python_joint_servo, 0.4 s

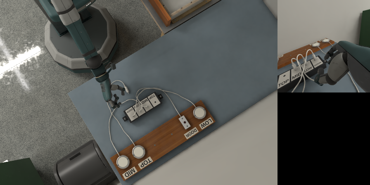R joints 5 28 115 -27 63, 708 -24 75, 65 48 -59, 63 -77 7, 20, tips 17 23 107, 17 71 108, 7 44 74. Torso joints 469. Camera 898 -62 1394, -13 9 -99, 55 83 0
arm.servo_j([0.094, 0.482, 2.000, -0.465, 1.102])
arm.gripper.move(0.020)
arm.move_thumb(0.017, 0.023, 0.107)
arm.move_index(0.017, 0.071, 0.108)
arm.move_middle(0.007, 0.044, 0.074)
torso.move(0.469)

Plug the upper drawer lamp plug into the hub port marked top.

arm.servo_j([0.041, 0.449, 2.101, -0.368, 1.056])
arm.move_thumb(0.016, 0.022, 0.107)
arm.move_index(0.016, 0.072, 0.107)
arm.move_middle(0.007, 0.044, 0.073)
